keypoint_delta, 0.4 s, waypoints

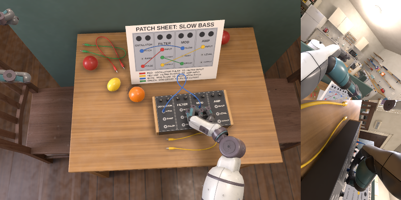R 215 1074 373, 10 40 91, -99 0 11, 0, tips 25 44 133, 27 67 136, 9 56 79. L -281 453 286, 93 16 34, 33 13 -94, 119, tips 21 13 152, 30 -130 154, 6 -130 154. Base. Camera 1154, 0 94 35, 100 0 0

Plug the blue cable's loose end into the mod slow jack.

R501505500500502499500502499t502522487i505479484m500500500 L502500501500501501500501501 B500500500
